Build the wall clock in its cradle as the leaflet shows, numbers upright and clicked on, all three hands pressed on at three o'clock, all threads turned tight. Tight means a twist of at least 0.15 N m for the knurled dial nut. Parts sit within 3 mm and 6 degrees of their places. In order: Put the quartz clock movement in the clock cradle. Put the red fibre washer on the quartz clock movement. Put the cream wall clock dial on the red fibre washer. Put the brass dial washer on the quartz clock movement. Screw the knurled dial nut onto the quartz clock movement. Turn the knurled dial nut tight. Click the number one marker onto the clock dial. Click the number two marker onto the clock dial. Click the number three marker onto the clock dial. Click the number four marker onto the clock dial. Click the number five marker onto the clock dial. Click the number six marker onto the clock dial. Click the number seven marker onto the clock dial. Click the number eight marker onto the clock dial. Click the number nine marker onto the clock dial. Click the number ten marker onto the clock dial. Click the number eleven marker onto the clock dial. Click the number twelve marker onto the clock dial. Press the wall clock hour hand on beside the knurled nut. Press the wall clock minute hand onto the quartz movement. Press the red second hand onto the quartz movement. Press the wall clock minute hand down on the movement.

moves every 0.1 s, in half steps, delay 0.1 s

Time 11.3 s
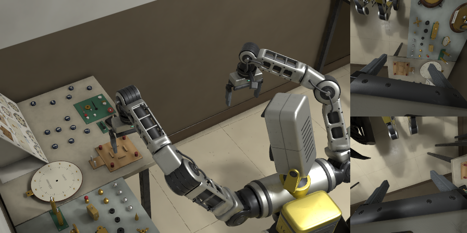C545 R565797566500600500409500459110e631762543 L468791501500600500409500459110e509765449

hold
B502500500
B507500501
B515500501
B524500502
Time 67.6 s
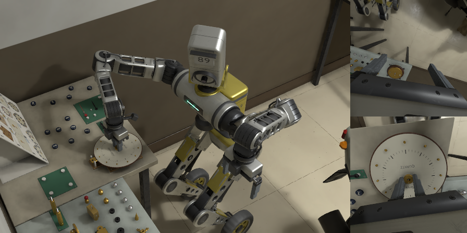C545 R444862561500600500565500424023e426806631 L553791463500600500563500423110e592765516

R500500500500608500500
R500500500500616500500
R500500500500616500500e506482498
R500500500500616500500
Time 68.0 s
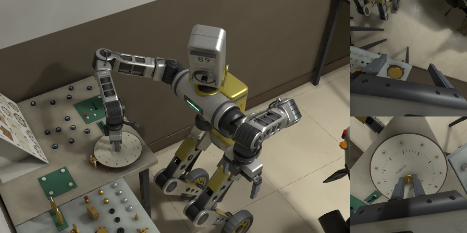C545 R444862561500600500500500400023e426803631 L553791463500600500563500423110e593765516

R500500500500616500500
R499500498500618500500e506482500
R499500498500618500500
R499500498500616500500
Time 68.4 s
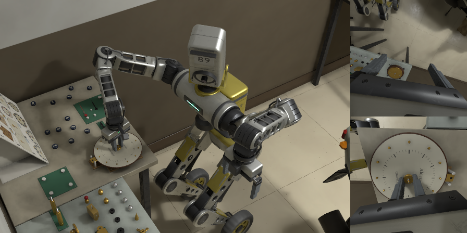C545 R444862561500600500424500435023e428800631 L553791463500600500563500423110e593765516

R500500500500616500500e508480499
R499500498500616500500
R499500498500616500500
R499500498500618500500
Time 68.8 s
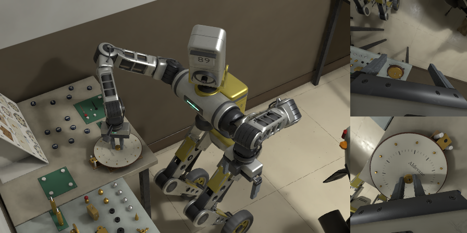C545 R444862561500600500401500514023e429796631 L553791463500600500563500423110e592765516

R499500498501618502500e510476499
R499500498499616503500
R500500500498616501500
R498500501500616500500e514474497
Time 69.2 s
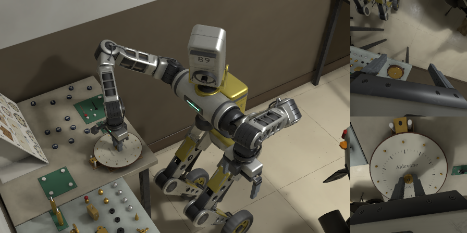C545 R444862561500600500455500589023e432790630 L553791463500600500563500423110e593765516

R499500498500616500500
R499500498501616502500
R498500501500618500500
R498500501500614500500e519472494
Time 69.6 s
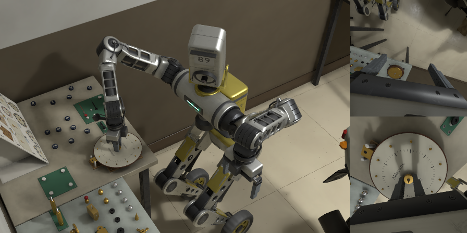C545 R444862561500600500528500596023e434786629 L553791463500600500563500423110e593765516

R500500500500578500500
R500500500500532500500
R500500500500506500500
hold
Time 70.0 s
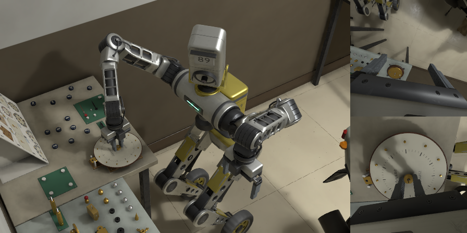C545 R444862561500600500575500566023e437782628 L553791463500600500563500423110e593765516

R500500500500500500511
hold
hold
hold
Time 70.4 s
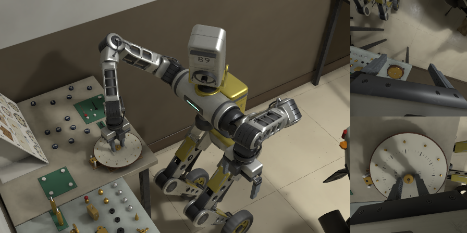C545 R444862561500600500575500566034e437782628 L553791463500600500563500423110e593765516

R500500500500496500500
R500500500500462500500
R500500500500416500500
R500500500500390500500
R500500500500384500500
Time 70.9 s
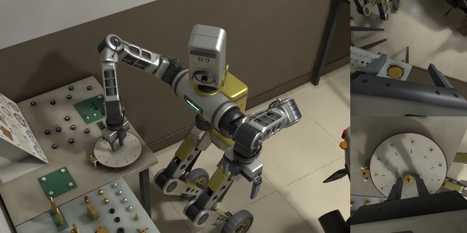C545 R444862561500600500553500585034e435784629 L553791463500600500563500423110e593765516

R500500500500384500500
R500500500500384500500e489520504
R500500500500384500500
R499500498498384501500
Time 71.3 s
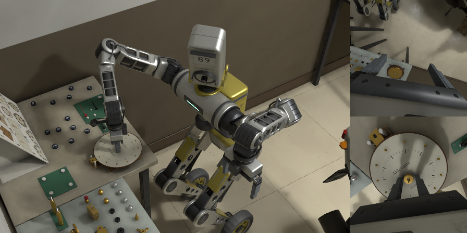C545 R444862561500600500471500596034e432790630 L553791463500600500563500423110e593765516

R500502500500384500500
R500502500500382500500e492518503
R500500500500382500500
R500500500500384500500
